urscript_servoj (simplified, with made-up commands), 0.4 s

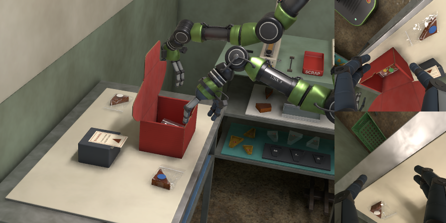R joints 8 26 58 -21 -49 -145, 667 -334 943, -1 1 -100, -83 56 2, 104, tips 0 -61 146, 12 60 147, -12 60 147. L joints -14 -14 121 -29 -73 -117, 457 166 1041, 21 -16 -96, 72 70 5, 86, tips 0 52 146, 12 -51 146, -12 -51 147. Torso joints 820. Base. Camera 247 1747 1849, 18 -88 -45, -97 -23 6
right: servoj([0.1399, 0.4574, 1.0037, -0.3697, -0.8626, -2.5363])
right: rq_move(45)
right: set_thumb([0.000, -0.061, 0.146])
right: set_index([0.012, 0.060, 0.147])
right: set_middle([-0.012, 0.060, 0.147])
left: servoj([-0.2401, -0.2418, 2.1085, -0.5117, -1.2674, -2.0348])
left: rq_move(81)
left: set_thumb([0.000, 0.052, 0.146])
left: set_index([0.012, -0.051, 0.146])
left: set_middle([-0.012, -0.051, 0.147])
set_torso([0.820])
set_base([0.000, 0.000, 0.0000])

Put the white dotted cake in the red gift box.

right: servoj([0.1386, 0.4556, 1.0071, -0.3703, -0.8640, -2.5353])
right: rq_move(44)
left: servoj([-0.2378, -0.2428, 2.1091, -0.5106, -1.2661, -2.0366])
left: set_thumb([0.000, 0.052, 0.145])
set_base([0.021, -0.107, 0.2253])
